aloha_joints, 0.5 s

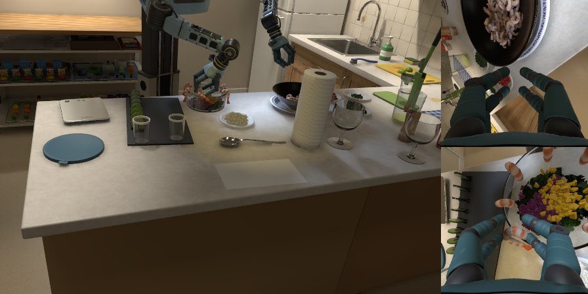R joints 65 24 -86 63 83 -104 -26, 443 -200 1014, -49 -19 -85, 31 87 -38, 25, tips 18 -21 130, 19 20 130, -19 27 131, -19 -27 131. L joints 70 70 -96 118 34 -59 77, 511 308 1073, 57 12 -81, -80 -13 -58, 15, tips 19 16 131, 19 -15 131, -19 -16 131, -19 15 131. Torso joints 914. Base. Camera 1549 -1264 1570, -59 65 -47, 71 70 9
[1.214, 1.228, -1.670, 2.056, 0.598, -1.036, 1.341, 0.13, 0.019, 0.016, 0.131, 0.019, -0.015, 0.131, -0.019, -0.016, 0.131, -0.019, 0.015, 0.131, 1.141, 0.425, -1.507, 1.093, 1.443, -1.817, -0.458, 0.22, 0.018, -0.021, 0.130, 0.019, 0.020, 0.130, -0.019, 0.027, 0.131, -0.019, -0.027, 0.131, 0.914, 0.000, 0.000, 0.000]

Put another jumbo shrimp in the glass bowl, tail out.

[1.214, 1.228, -1.670, 2.056, 0.598, -1.036, 1.341, 0.13, 0.019, 0.016, 0.131, 0.019, -0.016, 0.131, -0.019, -0.016, 0.131, -0.019, 0.016, 0.131, 1.125, 0.414, -1.513, 1.077, 1.428, -1.796, -0.459, 0.22, 0.019, -0.021, 0.130, 0.019, 0.019, 0.130, -0.019, 0.021, 0.130, -0.019, -0.021, 0.130, 0.914, 0.000, 0.000, 0.000]
